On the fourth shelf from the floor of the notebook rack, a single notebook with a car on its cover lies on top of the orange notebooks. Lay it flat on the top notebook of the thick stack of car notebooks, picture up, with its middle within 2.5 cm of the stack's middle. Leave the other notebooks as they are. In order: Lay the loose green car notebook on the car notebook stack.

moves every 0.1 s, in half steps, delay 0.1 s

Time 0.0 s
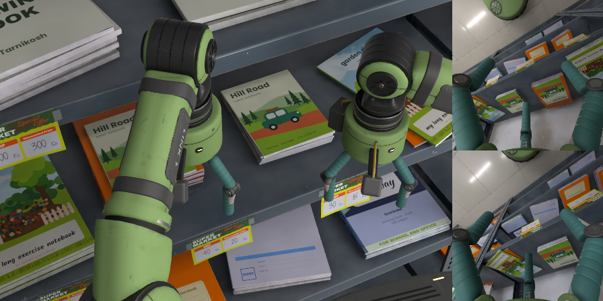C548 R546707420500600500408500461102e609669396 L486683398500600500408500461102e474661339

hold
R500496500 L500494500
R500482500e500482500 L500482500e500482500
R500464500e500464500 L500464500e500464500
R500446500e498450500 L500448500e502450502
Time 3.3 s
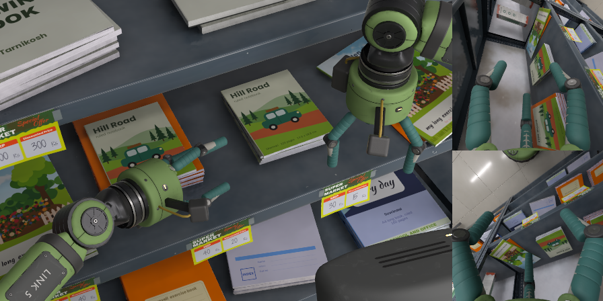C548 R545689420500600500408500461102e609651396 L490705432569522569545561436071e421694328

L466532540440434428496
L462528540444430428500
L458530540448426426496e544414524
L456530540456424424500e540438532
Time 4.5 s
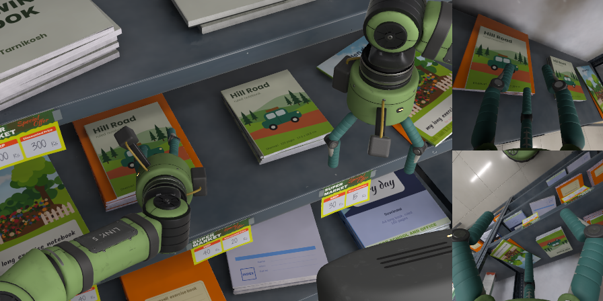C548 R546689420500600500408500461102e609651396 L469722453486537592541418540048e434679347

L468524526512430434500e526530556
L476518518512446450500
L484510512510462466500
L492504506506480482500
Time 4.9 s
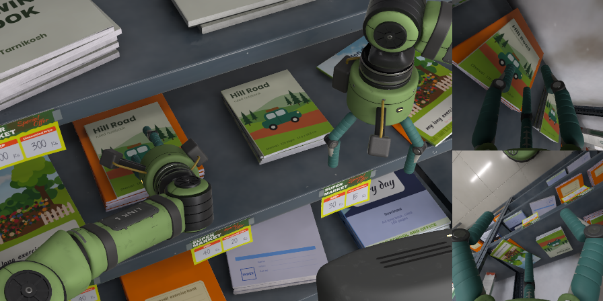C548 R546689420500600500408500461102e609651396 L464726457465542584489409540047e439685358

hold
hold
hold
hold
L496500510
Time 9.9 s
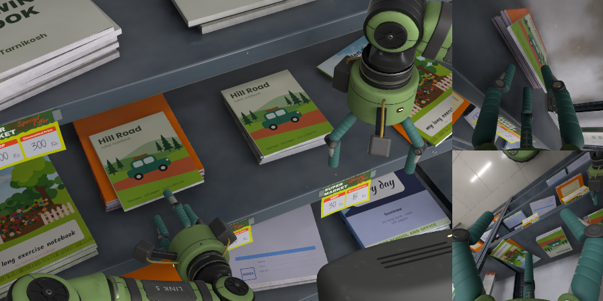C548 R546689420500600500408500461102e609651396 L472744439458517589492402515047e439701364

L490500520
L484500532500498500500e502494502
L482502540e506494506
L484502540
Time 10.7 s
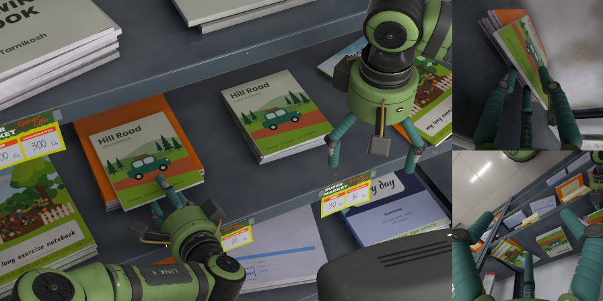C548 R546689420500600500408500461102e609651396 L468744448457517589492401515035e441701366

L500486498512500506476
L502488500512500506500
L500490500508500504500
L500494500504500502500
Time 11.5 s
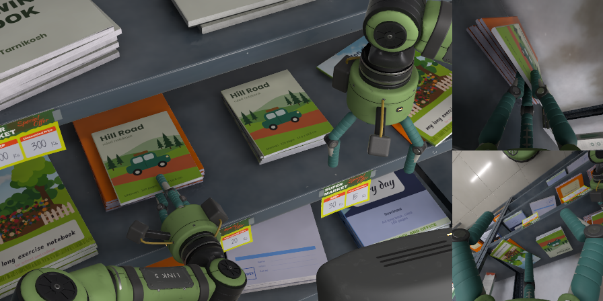C548 R546689420500600500408500461102e609651396 L468739449456506590497400506011e441702366

L500464500e498480494
L500478500504500502500e498488496
hold
hold
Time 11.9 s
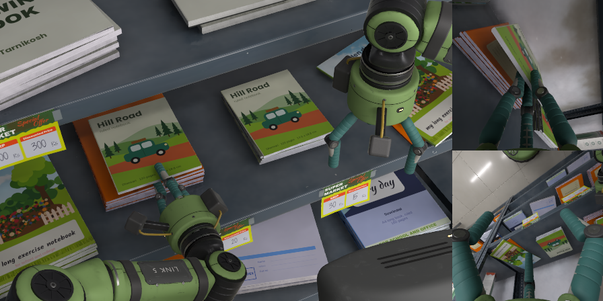C548 R546689420500600500408500461102e609651396 L468732449456503590499400502011e441698365

hold
hold
L510498502
L524498508
L548496518
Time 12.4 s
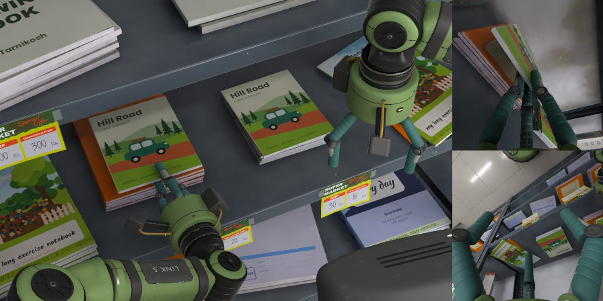C548 R546689420500600500408500461102e609651396 L469732449456502590499400502011e441698365

L568496528
L586494534502498502500e568508556
L598494538e584506560
L604494540e588508556
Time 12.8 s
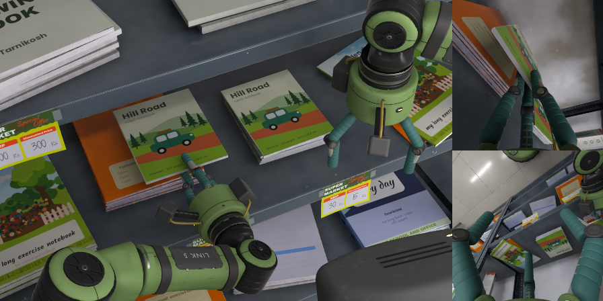C548 R545689420500600500408500461102e609651396 L481731454455502589499400501011e449700373

L606496540500500500500e590514550
L604498540498498498500e592518544
L604502540e596518538
L604506540e600522532
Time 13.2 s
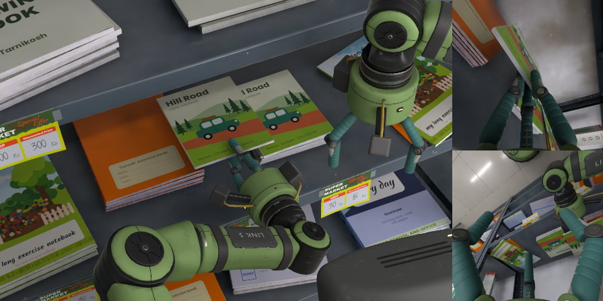C548 R546689420500600500408500461102e609651396 L501731461454503589499400502011e466702382

L604508540500500500500e600524524
L602510540498500500500e604526518
L598510538498500498500
L582512530498500498500
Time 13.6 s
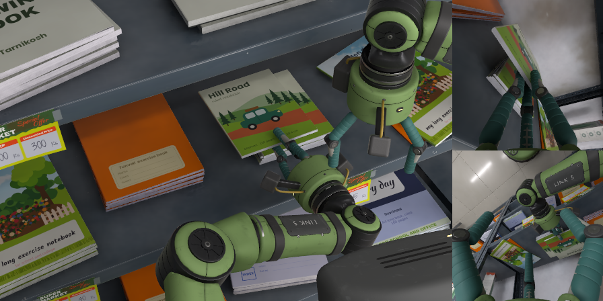C548 R546689420500600500408500461102e609651396 L520733468453504588498400503011e486706387

L564518522498500498500
L536528514498500500500e544538498
L516536508498500500500e518544496
L502534504498502498500e504540500
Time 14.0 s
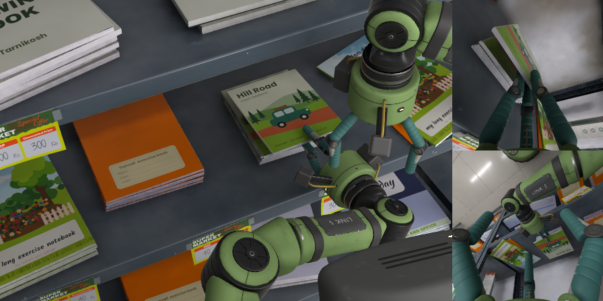C548 R546689420500600500408500461102e609651396 L531737472453506588497400505011e500712387

L500526502496502498510e500528500
L498516500496500498504
L500510498496500498521
L500506498498500498500
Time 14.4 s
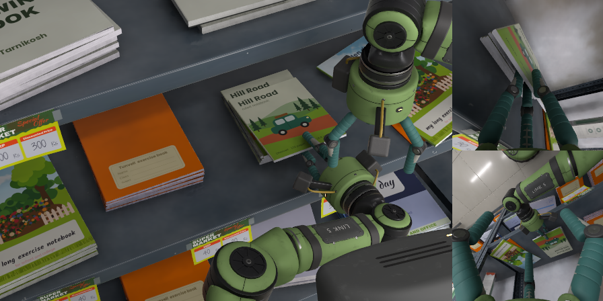C548 R546689420500600500408500461102e609651396 L531741473453509588496400508016e501718387

L502508500496500498525
L500512500490500494500
L500516500484500492503
L502516494484500492500
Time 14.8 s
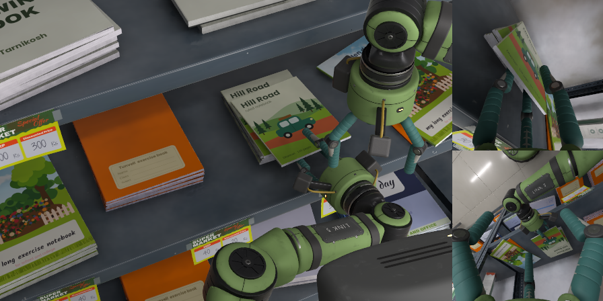C548 R546689420500600500408500461102e609651396 L531743472453514587493401512045e500718387

L506512488490500494500
L514506474
L520502464
L522500462
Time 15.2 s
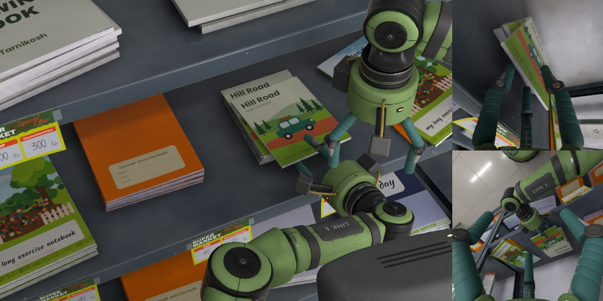C548 R546689420500600500408500461102e609651396 L533745469454521586490402518046e499718387

L518500468
L510500482
hold
hold
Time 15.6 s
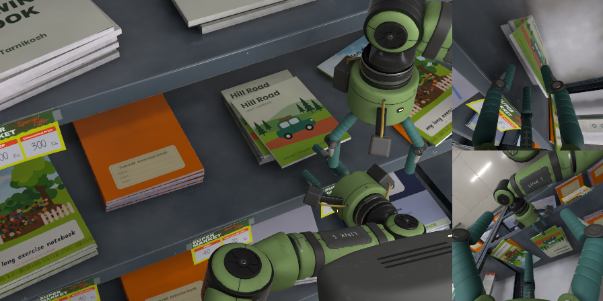C548 R546689420500600500408500461102e609651396 L536745464454520586490402518046e500719387

hold
L504490504
L508480508502500502500
L510472514504500502500e508518496
L506474518506500502500e506538494
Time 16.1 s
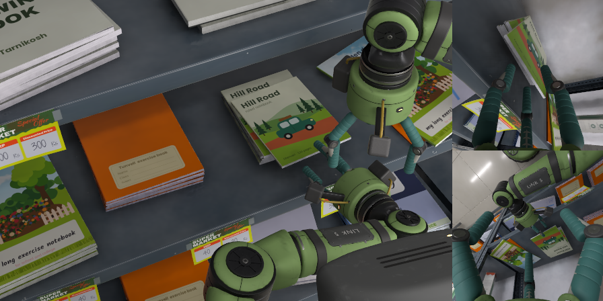C548 R546689420500600500408500461102e609651396 L536743465454520586490402517046e500718387

L490482522504500502500e498536496
L476492528
L468498530
L468500530
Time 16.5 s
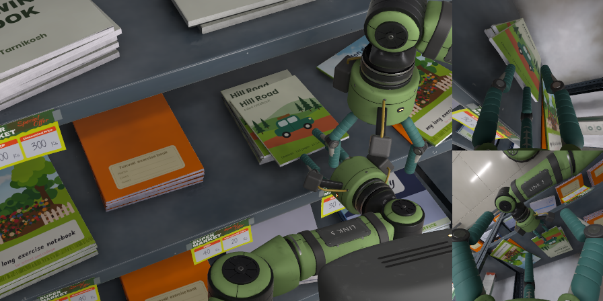C548 R546689420500600500408500461102e609651396 L535740470454517587492402515046e501723386

L472500526
L478500522
L488500512
hold
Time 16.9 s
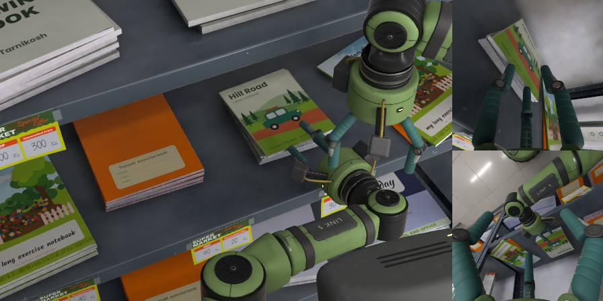C548 R546689420500600500408500461102e609651396 L530740474454517587492401515046e498723387

hold
hold
L504498492
L510496482500500500509
L520490464
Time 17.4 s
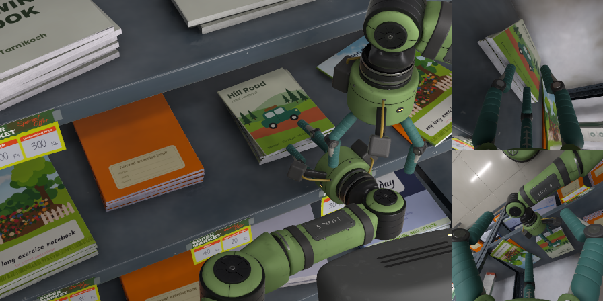C548 R546689420500600500408500461102e609651396 L530740474454517587492401515046e498723387

L528480448500500500531
L536466434502500502500
L540454430504498502531
L538452432504498502500
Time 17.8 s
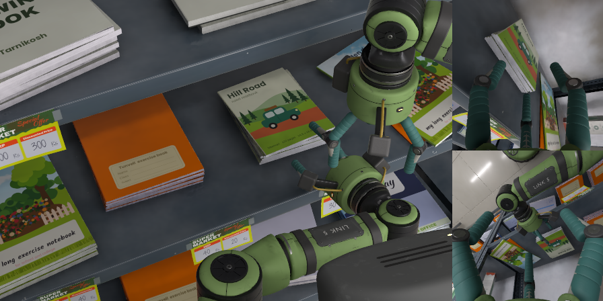C548 R546689420500600500408500461102e609651396 L534736466454517587492401515079e497722387

L534456440504498502514e514476502
L524468456502500502500
L516480472
L508490486
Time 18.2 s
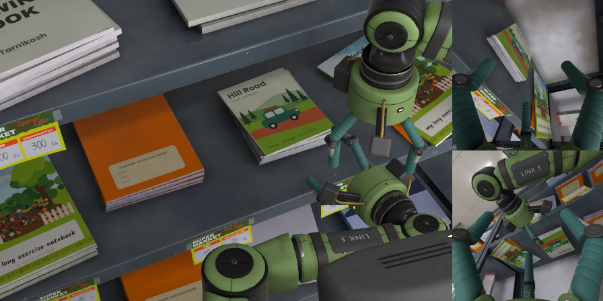C548 R546689420500600500408500461102e609651396 L540728454454514587493401512102e499718387

hold
hold
hold
hold
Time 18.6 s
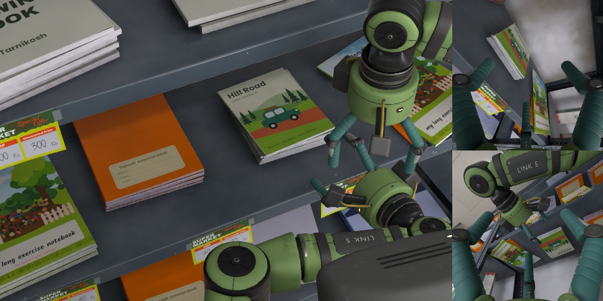C548 R546689420500600500408500461102e609651396 L541727452454514587493401512102e500718387

hold
hold
hold
hold
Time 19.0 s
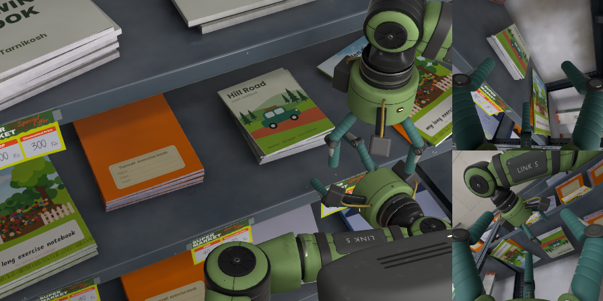C548 R546689420500600500408500461102e609651396 L541727452453514587493401512102e500718387

hold
hold
hold
hold
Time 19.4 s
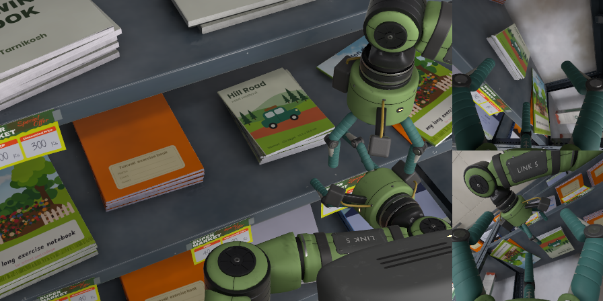C548 R546689420500600500408500461102e609651396 L541727452453514587493401512102e500718387

done
